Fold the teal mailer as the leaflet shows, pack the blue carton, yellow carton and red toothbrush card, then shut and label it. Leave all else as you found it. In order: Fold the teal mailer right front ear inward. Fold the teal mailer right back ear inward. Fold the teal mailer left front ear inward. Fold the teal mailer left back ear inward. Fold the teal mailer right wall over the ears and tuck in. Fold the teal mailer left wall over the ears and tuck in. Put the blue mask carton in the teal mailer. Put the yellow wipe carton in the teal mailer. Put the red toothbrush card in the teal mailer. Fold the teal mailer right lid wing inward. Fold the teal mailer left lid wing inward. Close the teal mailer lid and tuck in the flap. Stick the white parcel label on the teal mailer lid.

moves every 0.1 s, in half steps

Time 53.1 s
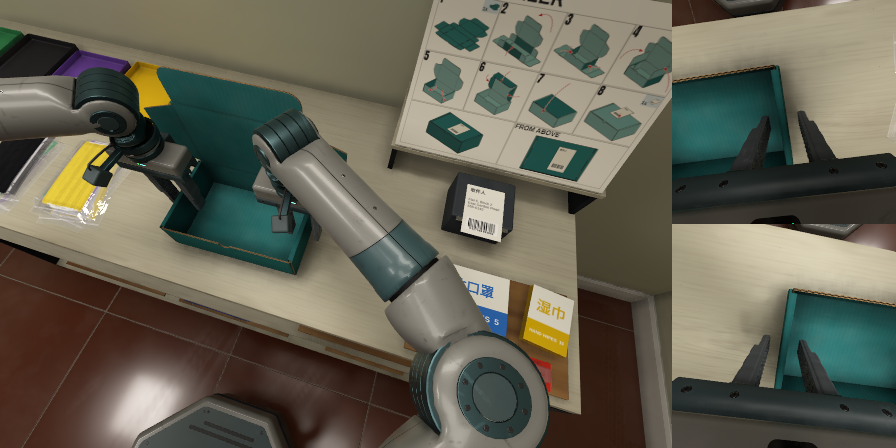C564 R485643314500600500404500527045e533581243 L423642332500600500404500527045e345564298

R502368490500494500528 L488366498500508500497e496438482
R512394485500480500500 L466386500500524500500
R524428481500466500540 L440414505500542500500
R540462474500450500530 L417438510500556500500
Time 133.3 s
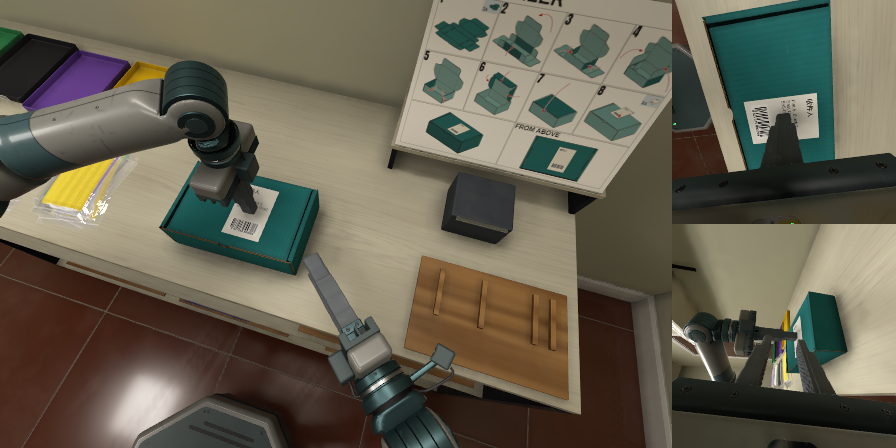C564 R492615287452515586508599487041e550658168 L459635322500600500527500596000e379581298

L495520496
L495502496
L494482493
L489470472
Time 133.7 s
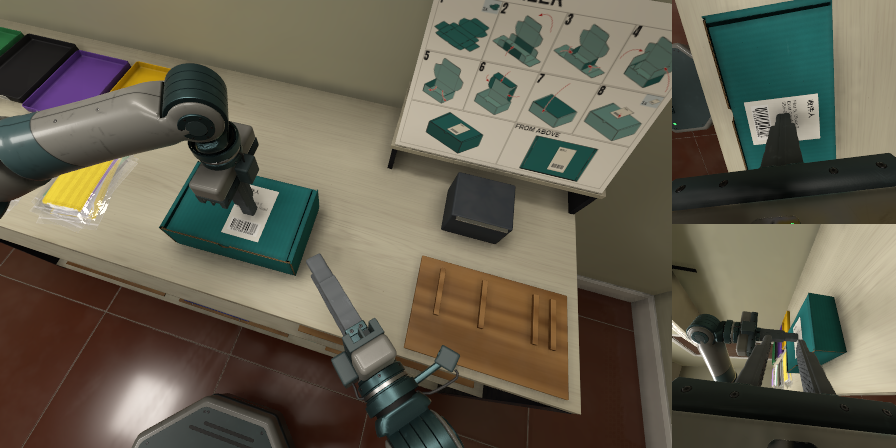C564 R493615287452516586508599486041e551657167 L459635322500600500527500596000e378581298

L481466442
L477478430
L481504442
L487526465
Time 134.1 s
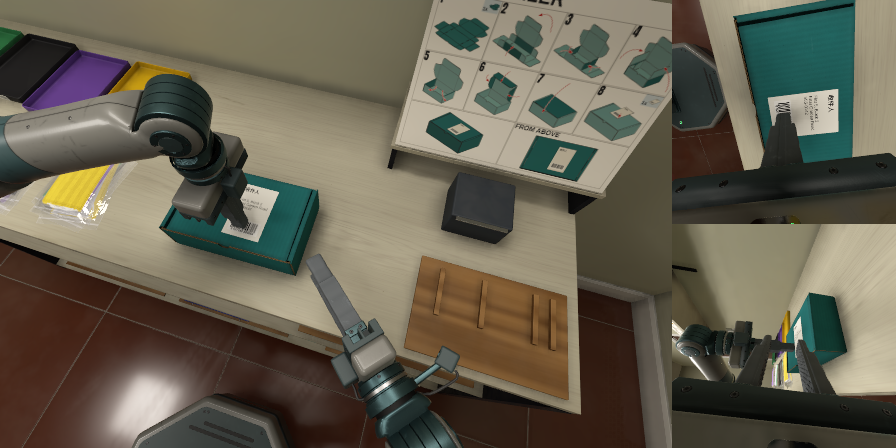C564 R493615286452516586508599487041e551657167 L457632313500600501527499596000e374580299

L493538485
L496534492
hold
hold
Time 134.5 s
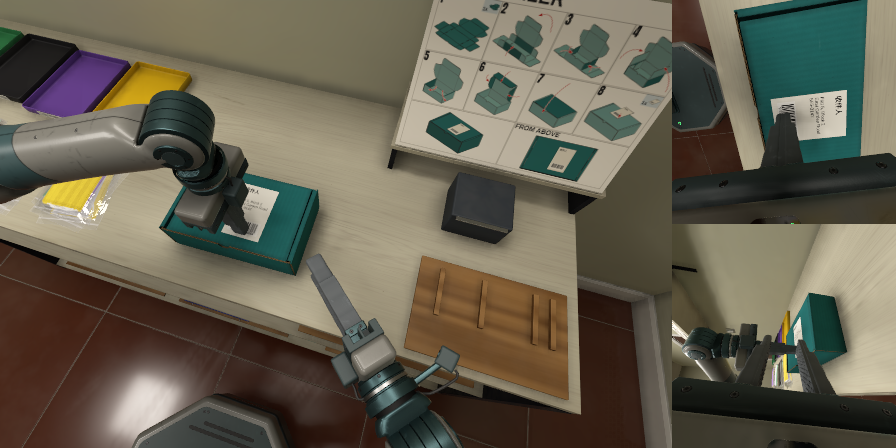C564 R493615286452516586508599486041e551657167 L456636312500600501527499596000e373583299

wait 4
R498500499
hold
hold
hold
L498488495
L496460494e501476496
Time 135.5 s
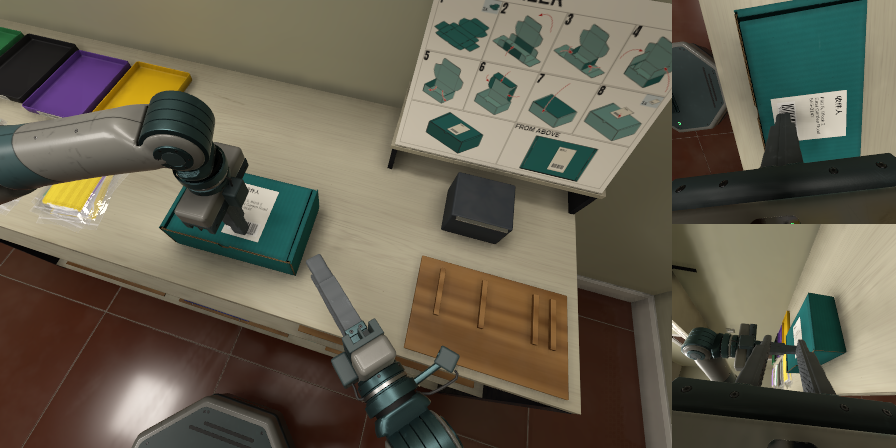C564 R493615286452516586508599486041e550657167 L456636312500600501527499596000e373583299

R498498499 L491436495e498458495
L481420495500496500512e491442495
L454424498500486500500e462444499
L422434503500474500512e431444502
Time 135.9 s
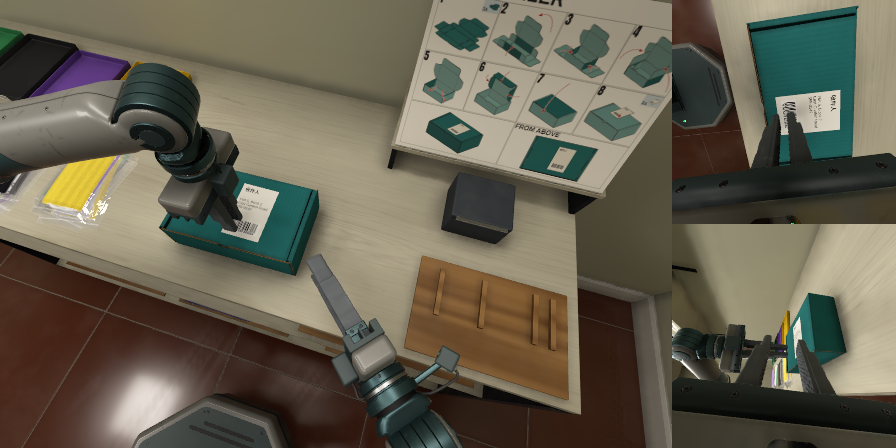C564 R493615286452516586508599486041e551657167 L454626311500600500525500597012e371575299

L391444506500464500500e398454505
L374450506500458500512e382458503
L364452505498456499500e372450495
R498498499 L361456506498454499512e370452488
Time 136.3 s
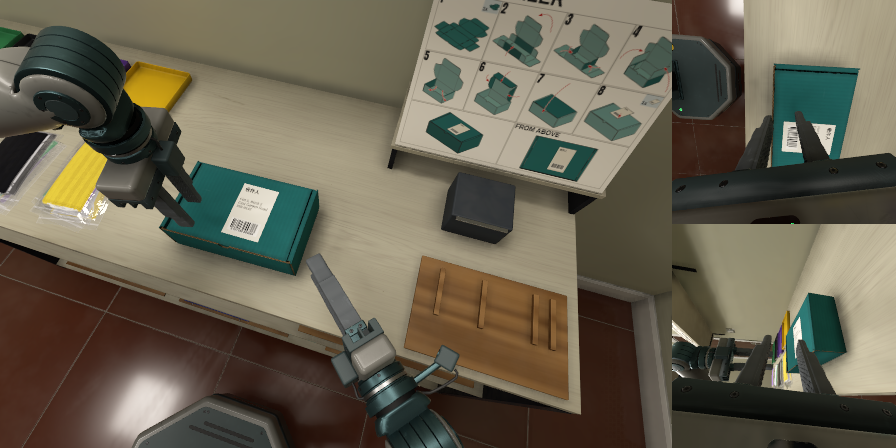C564 R493615287452516586508599486041e551657167 L436618312500600501504499600036e353568299

L359456505498454499500e370462483
L359458505498454499512e377472480
L359458507497454501500
L366460505499456502500
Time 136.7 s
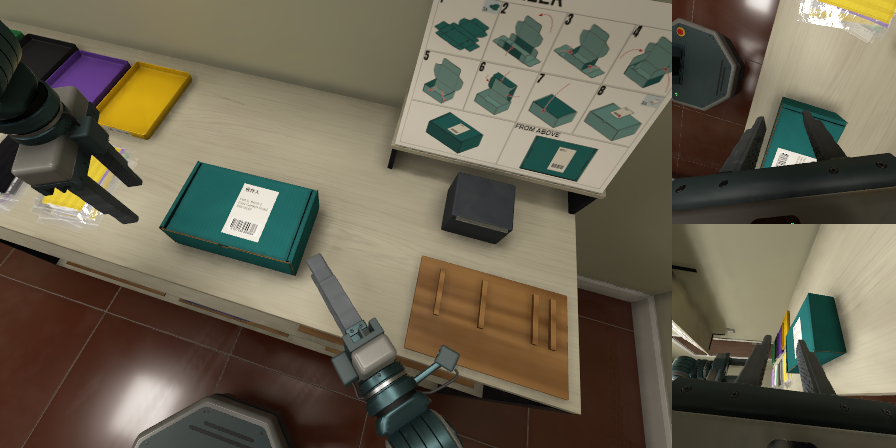C564 R493615287452516586508599486041e551657167 L414611313501600500479500598060e333562296

L402470504499466502500
L442482500
hold
hold
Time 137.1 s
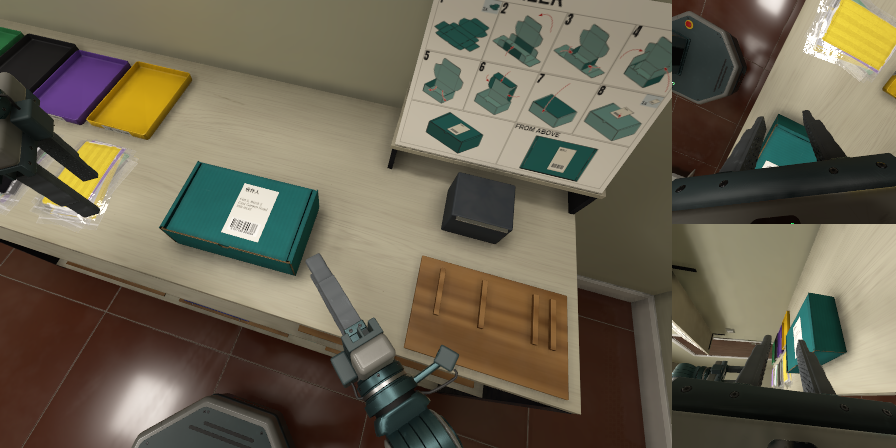C564 R493615287452516586508599486041e551657167 L402608314500600500465500594060e322561293

hold
hold
hold
hold
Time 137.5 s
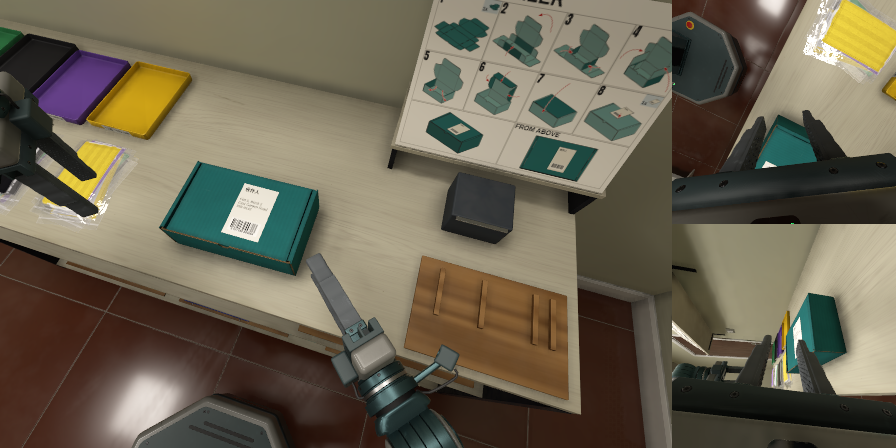C564 R493615287452516586508599486041e551657167 L402607314500600500465500594060e322561293

hold
hold
hold
hold
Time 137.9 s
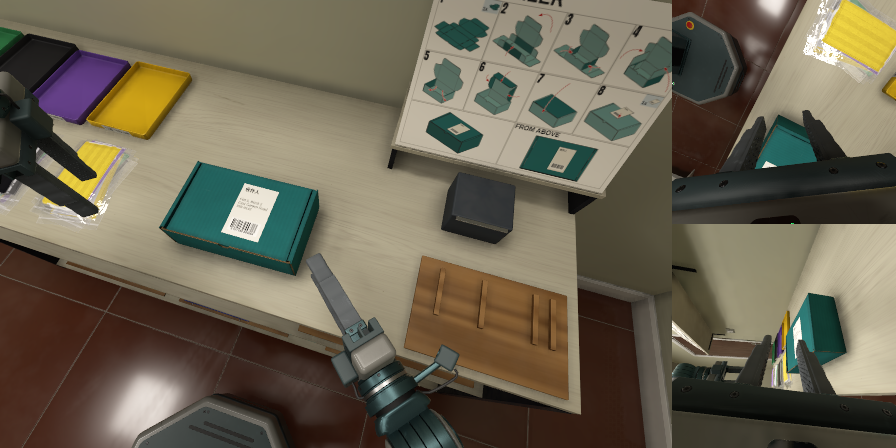C564 R493615287452516586508599486041e551657167 L402607314500600500465500594060e322561293

done
